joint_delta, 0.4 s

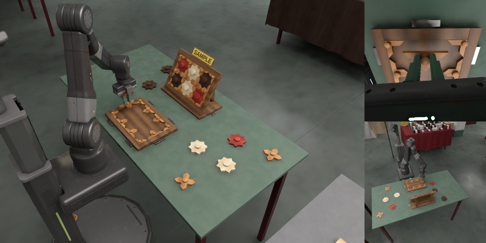R joints -44 29 110 0 42 -50, 370 204 69, 0 -1 -100, 100 8 0, 16. Torso joints 433. Base. Camera -176 -945 1061, 46 58 -67, 79 -62 0

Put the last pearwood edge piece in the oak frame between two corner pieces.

R493533494508472496484 B500500500
